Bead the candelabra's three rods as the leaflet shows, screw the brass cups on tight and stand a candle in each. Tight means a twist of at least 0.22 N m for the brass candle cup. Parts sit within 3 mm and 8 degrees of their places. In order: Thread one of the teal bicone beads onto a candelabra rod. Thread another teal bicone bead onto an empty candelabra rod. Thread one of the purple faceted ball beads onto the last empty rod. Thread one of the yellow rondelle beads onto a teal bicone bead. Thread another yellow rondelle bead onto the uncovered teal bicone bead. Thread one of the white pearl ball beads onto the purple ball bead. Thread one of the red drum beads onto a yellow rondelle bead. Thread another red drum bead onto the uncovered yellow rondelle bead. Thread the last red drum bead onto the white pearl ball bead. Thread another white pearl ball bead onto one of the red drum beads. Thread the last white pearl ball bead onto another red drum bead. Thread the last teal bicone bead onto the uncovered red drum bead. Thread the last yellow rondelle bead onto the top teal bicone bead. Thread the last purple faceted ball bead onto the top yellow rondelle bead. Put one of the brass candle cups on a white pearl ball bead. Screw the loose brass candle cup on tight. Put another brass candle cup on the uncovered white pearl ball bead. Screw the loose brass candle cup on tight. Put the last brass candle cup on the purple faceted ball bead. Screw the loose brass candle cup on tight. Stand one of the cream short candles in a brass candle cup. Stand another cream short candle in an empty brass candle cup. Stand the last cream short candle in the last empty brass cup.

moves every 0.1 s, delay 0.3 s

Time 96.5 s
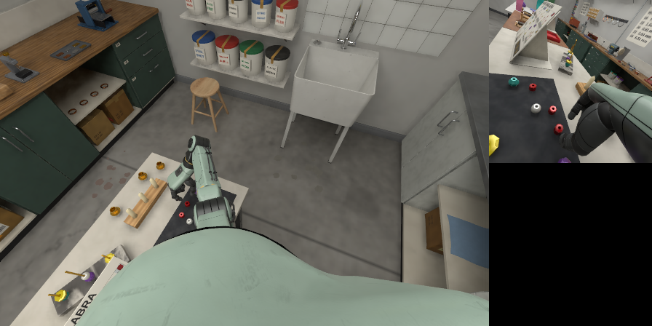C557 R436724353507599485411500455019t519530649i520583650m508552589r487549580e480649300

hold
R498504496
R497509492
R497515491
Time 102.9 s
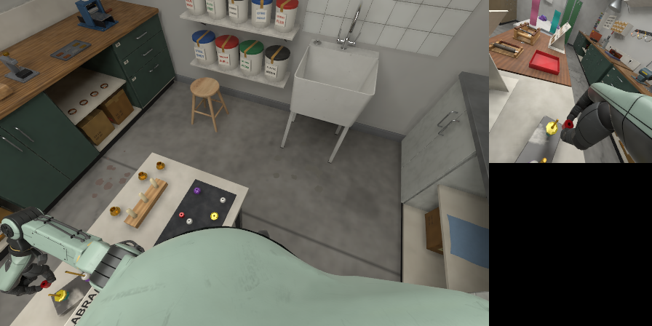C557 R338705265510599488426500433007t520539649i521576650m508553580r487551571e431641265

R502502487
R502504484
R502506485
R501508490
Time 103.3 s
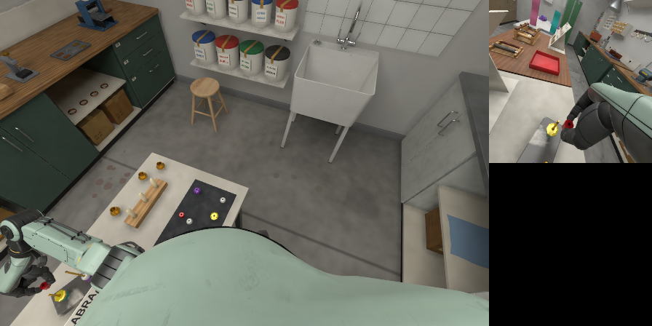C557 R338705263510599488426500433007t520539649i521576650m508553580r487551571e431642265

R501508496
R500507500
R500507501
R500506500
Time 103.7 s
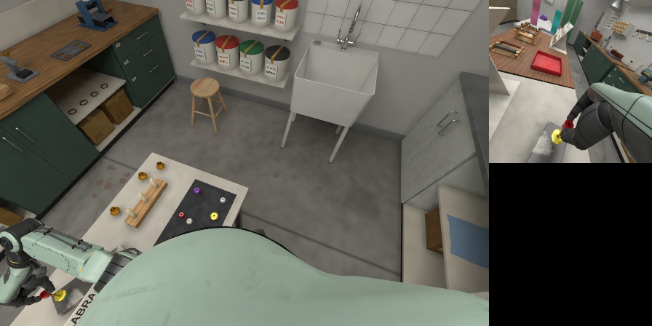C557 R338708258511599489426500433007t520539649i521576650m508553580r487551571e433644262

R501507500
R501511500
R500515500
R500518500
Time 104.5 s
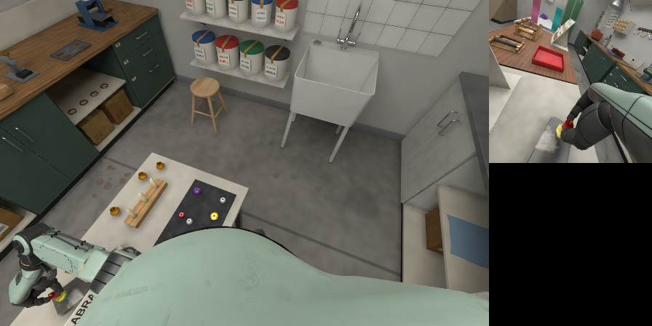C557 R339719258511599488426500433007t520539649i521576650m508553580r487551571e431642262

Rt500499500i500501500
hold
Ri500501500
Rt501499500i500501500
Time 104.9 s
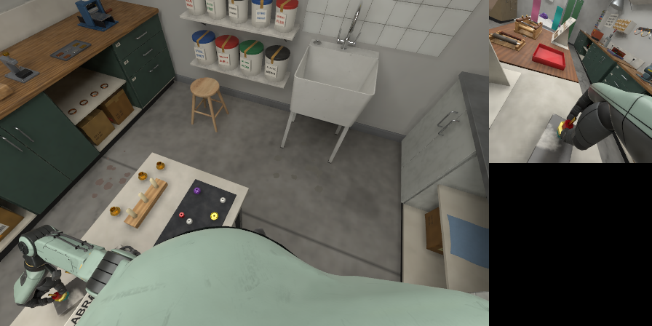C557 R338721258510599488426500433008t520538649i521577651m508553580r487551571e430641263

Rt500497500i499503500
Rt500494500i499504500m500500502r500499502
Ri499502500r500498505
Rm500500503r500499506
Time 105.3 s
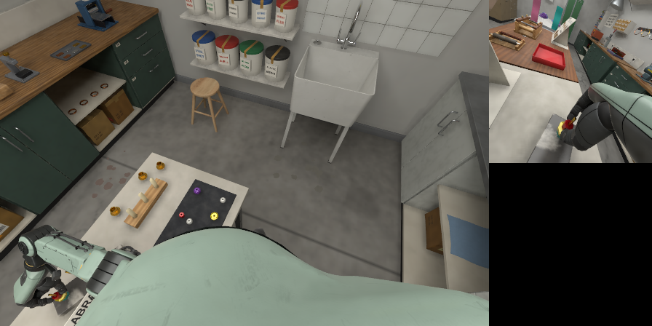C557 R338721258510599488426500433010t520537649i521578650m508553580r487551571e430641263

Rt499500500i500499500m500500503r500499505
Rr500500503
Rm499500503r500500502
hold
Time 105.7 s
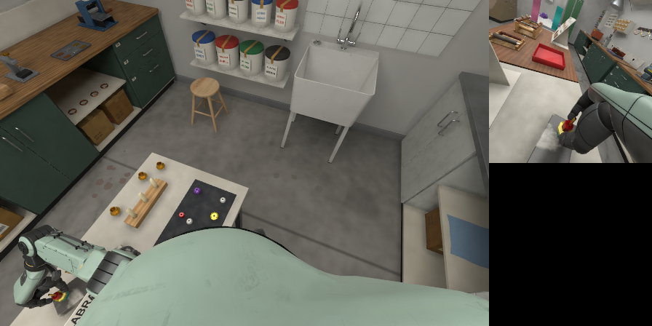C557 R338721258510599488426500433017t520532649i520581651m508553583r487549577e430641263

Rm500500503
hold
Rm500500502
R500499500m500500502
R500492500
R500484500
R501475500t500497499i500502499
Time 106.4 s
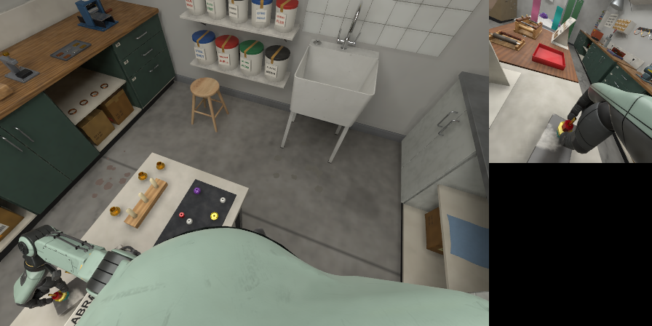C557 R338721258510599488426500433016t519532649i520581651m508553588r487549579e430641263

R501466500
R503458502499501500500
R507455505
R514459511498503499500
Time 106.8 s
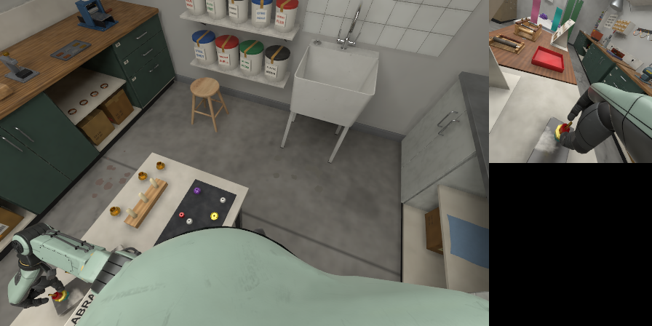C557 R339714258510599489426500433016t519532649i520581650m508553589r487549579e432643262

R522467517497504499500
R531477524497504499500
R538486529497505498500
R541495532497505498500
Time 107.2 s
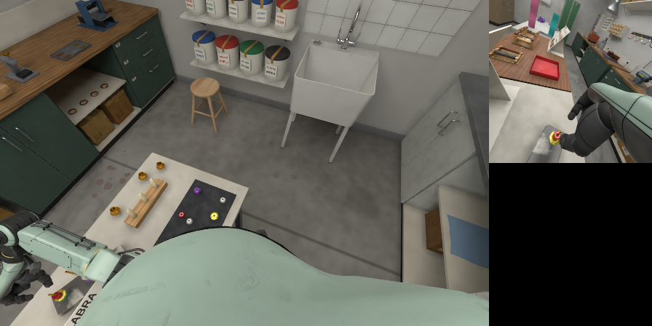C557 R342696260509599487424499435019t519529648i520582650m508553589r487549579e437647262

R541502534497504499500
R541507534497503499500
R541510534498503498500
R540513535499503498500
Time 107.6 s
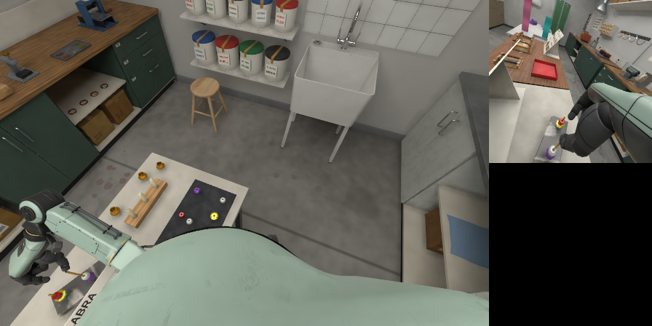C557 R357689272509598483419497442019t519529648i520583650m508553589r487549579e448654265

R539515535499503498500
R539517534499503498500
R538518534499502499500
R537518534499502499500
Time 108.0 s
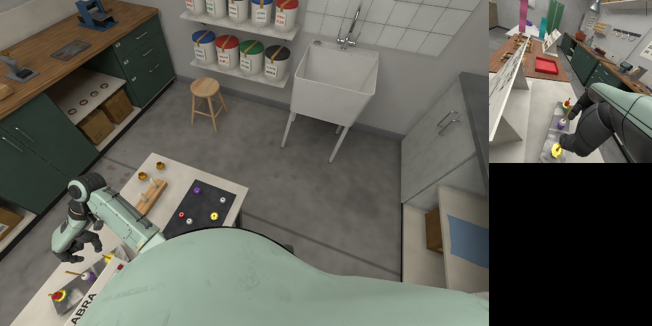C557 R377693289508597479415495447019t519529648i520583650m508553589r487549579e462659269

R537519534500502498500
R537520534500502498500
R536520534
R536521534501501499500
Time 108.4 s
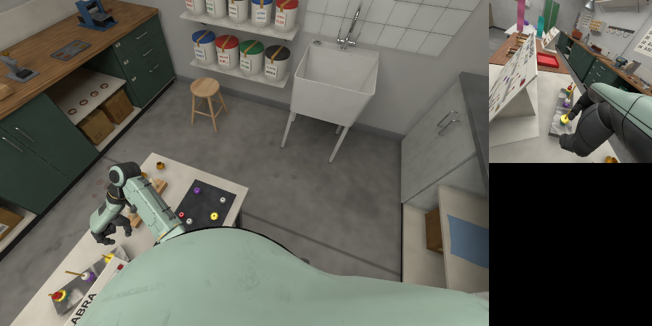C557 R394701304508597476413495450019t519529648i520583650m508553589r487549579e470660273

R535521534501502498500
R534522533
R533521533501501498500
R530520530501501498500
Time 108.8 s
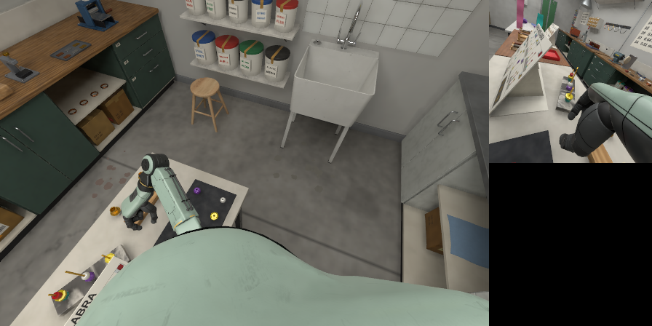C557 R410710319509597476412496453019t519529648i520583650m508553589r487549579e475659279

R526518526
R521514521
R516511516502501498500
R510508511
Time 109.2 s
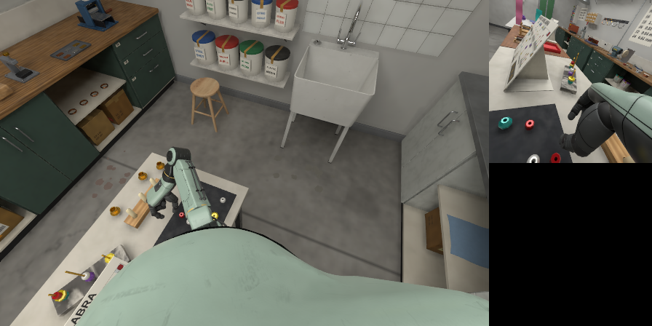C557 R423719331510596475411498454019t519529648i520583650m508553589r487549579e477657286

R506505507
R503502503
hold
hold
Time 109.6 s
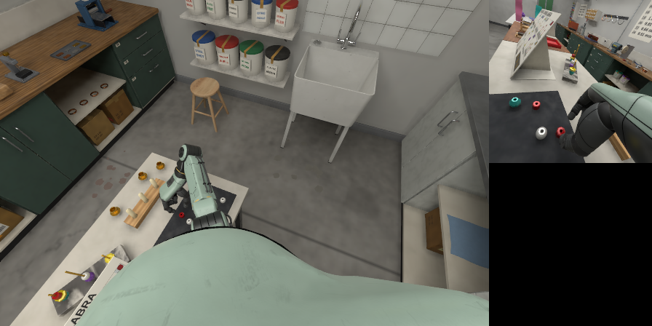C557 R431724339511597476411500455019t519529648i520583650m508553589r487549579e478654291

hold
hold
R498504496
R496509492
R496515491
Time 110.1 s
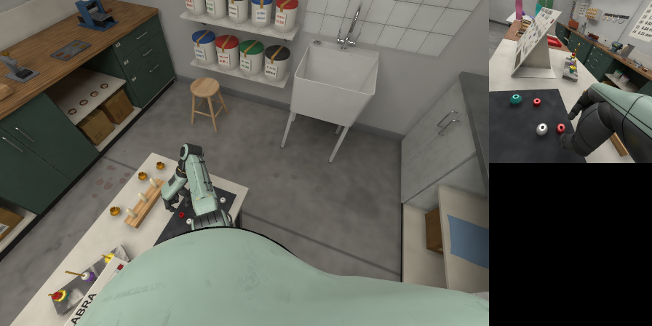C557 R431725340512597477411500455019t519529648i520583650m508553589r487549579e478653292

R497519494
R498519497
R499517500
R500513500
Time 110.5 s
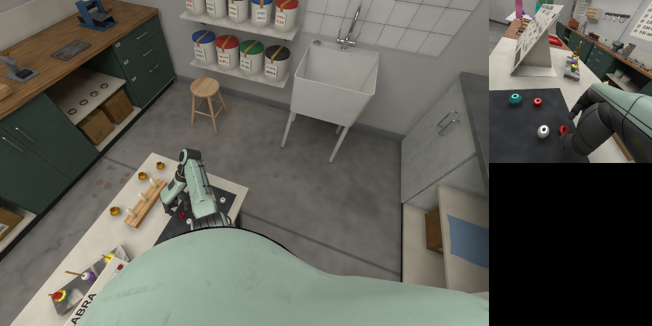C557 R430730337512597477411500455019t519529648i520583650m508553589r487549579e478654291

R501508500
hold
R500500500
Rt501501500
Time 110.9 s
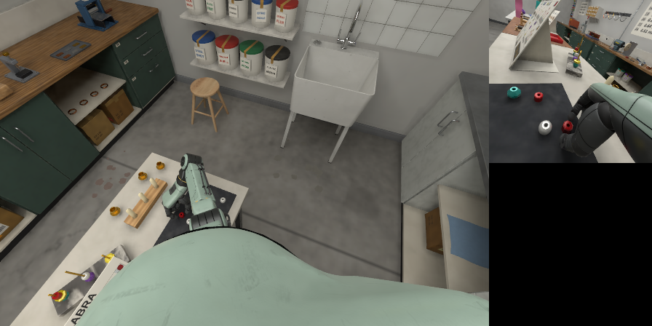C557 R430737336512596477411500455019t519529648i520583650m508553589r487549579e477653292

Rt500505500i500497500
hold
Ri500497500
Rt500503500i500497500
Rt500503500i500497500
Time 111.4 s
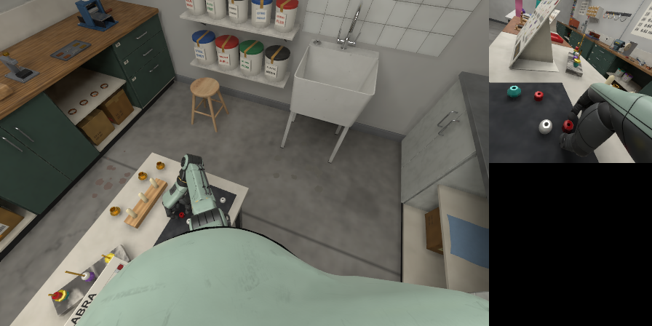C557 R430737336512597477411500455018t519531648i520582650m508553589r487549579e477653293

Rt500503500i500497500
Rt500503500i500497500
Rt500503500i500497500
Rt500499500i500499500
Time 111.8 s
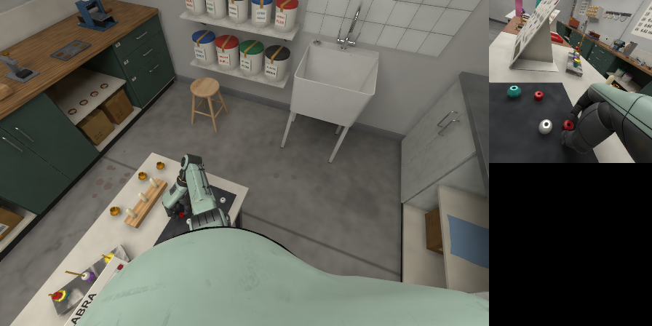C557 R430737336512597477411500455010t519536648i521577650m508553589r487549579e477653293

Rt500502499i500498499m500499499
Rt501504499i501496499m500499496r500500496
hold
Rm500500496
Rt500504499m500500496r500500497
Rm500500496r500500497
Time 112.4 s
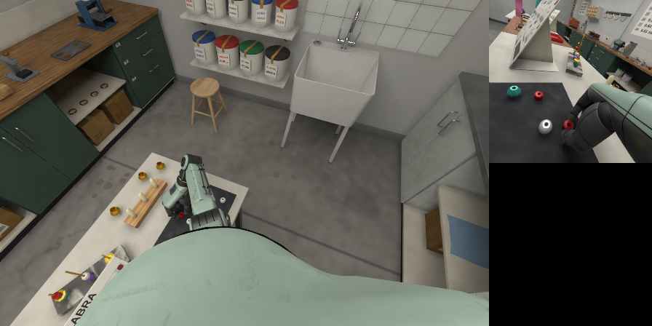C557 R430737336512597477411500455008t519537648i521576650m508552588r487549578e477653293

Rm500500497r500501497
R500499500
R500493500
R499486499
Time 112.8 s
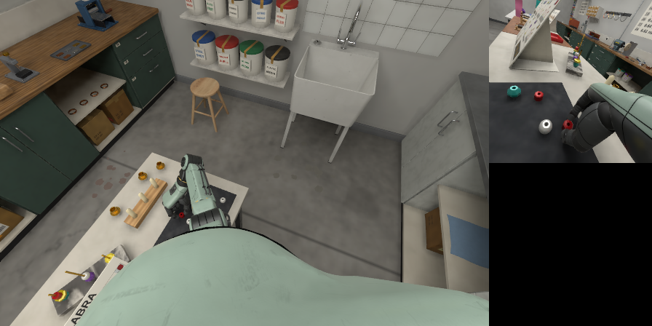C557 R430737336512597477411500455007t520538648i521576650m508552582r487549573e477653293

R495483496
R489482492499499500500
R480480487
R472480481500498500500
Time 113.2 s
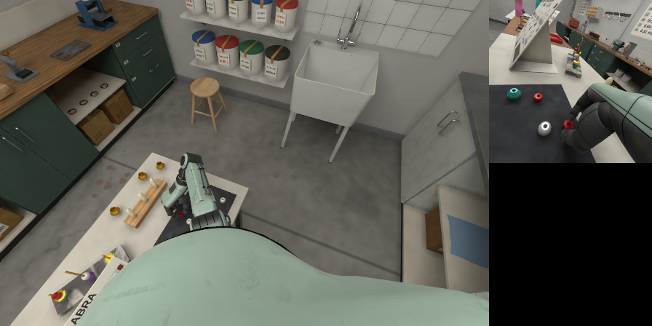C557 R430734336512597477411500455007t520538648i521576650m508552581r487550572e477654291

R466480476
R461480473499499500500
R460481472499498500500
R460482472
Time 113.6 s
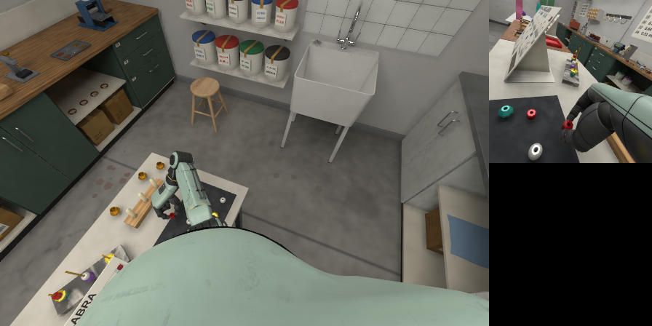C557 R419724329512597478412500453007t520538648i521576650m508552581r487550572e474657284

R459483472499499501500
R459484472499499501500
R459484472500499501500
R460485473500498501500
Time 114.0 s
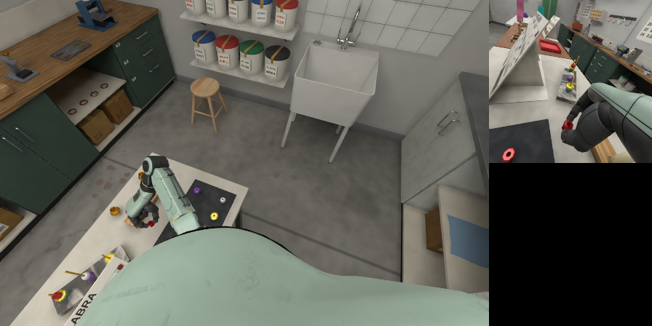C557 R404716318513597478413501451007t520538648i521576650m508552581r487550572e469657280

R464487476
R468489479499499501500
R474491482
R480493486500499500500
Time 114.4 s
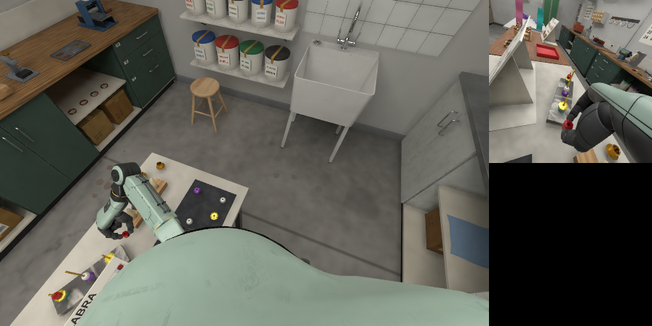C557 R385709306514597478414501449007t520538648i521576650m508552581r487550572e461656277

R487495491
R492497494
hold
hold
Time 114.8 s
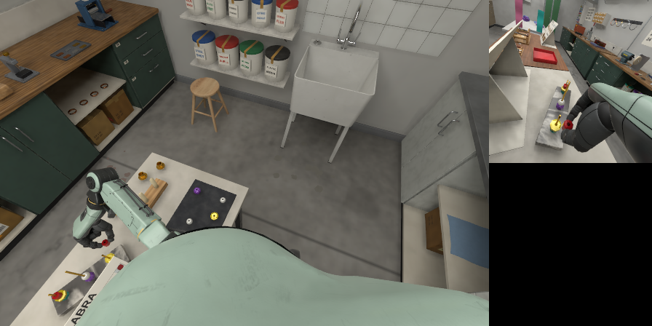C557 R373705298514597478415501447007t520538648i521576650m508552581r487550572e455653276

hold
R500500500500500501500
Rt501503499i500496499m500501499r500500499
hold
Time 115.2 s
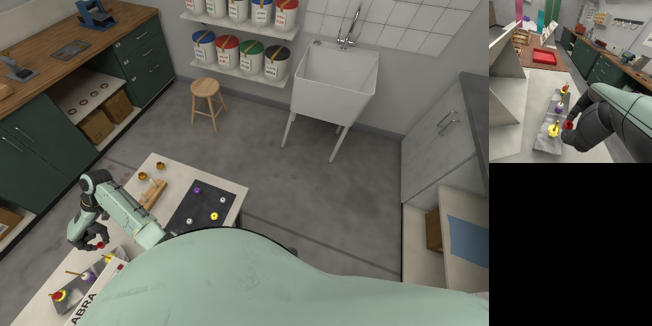C557 R371705296514597478415500447007t520538648i521576650m508552581r487550572e454653275

hold
R500501493
R500502485
R500505482
